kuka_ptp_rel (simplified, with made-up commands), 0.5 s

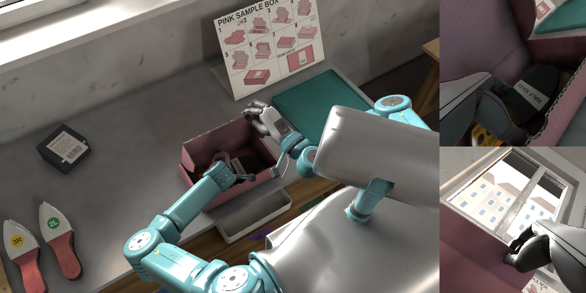R joints 67 37 -93 131 -41 -86 97, 505 -69 1043, 85 20 -48, 49 -2 87, 0, tips 16 42 123, 22 54 126, 4 53 124. L joints 59 24 -82 97 25 -57 65, 493 1 797, -3 -17 -98, -94 33 -3, 95, tips 16 6 124, 21 -104 125, 4 -104 125. Torso joints 295. Base. Camera -69 365 1931, 49 -29 -82, -51 -86 0

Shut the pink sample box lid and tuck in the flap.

R: PTP_REL {A1 -6.53, A2 -1.42, A3 -6.44, A4 -7.73, A5 -22.97, A6 -1.81, A7 6.48}
R: SET_thumb({thumb_x -1.1, thumb_y -1.4, thumb_z 0.9})
L: PTP_REL {A1 0.07, A2 -0.16, A3 0.01, A4 -0.29, A5 0.13, A6 0.08, A7 -0.11}
L: GRIP(94.1)
L: SET_middle({middle_x -0.7, middle_y -0.2, middle_z 1.1})
